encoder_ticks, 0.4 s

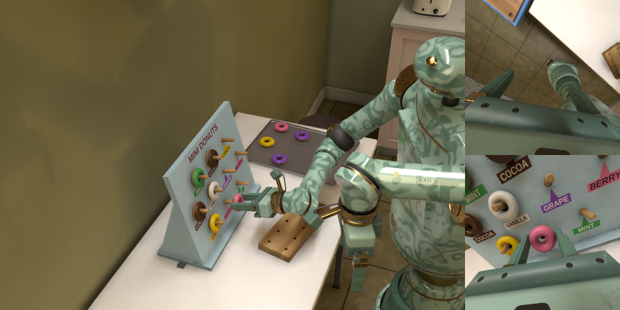R joints 43 24 -72 94 -1 -104 138, 573 -178 105, 88 -39 -28, -44 -88 -19, 51. L joints 11 133 6 113 164 -98 51, 359 386 434, 0 0 -100, 0 -100 0, 110. Torso joints 326. Base. Camera 567 1164 1279, 1 -80 -60, -100 1 -4
2535,2323,1231,3114,2042,867,3617,51,2173,3564,2114,3332,3910,928,2624,110,326,0,0,2048

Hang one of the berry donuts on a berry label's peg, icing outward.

2580,2322,1206,3036,2044,939,3625,50,2174,3564,2113,3332,3910,928,2624,110,326,0,0,2048
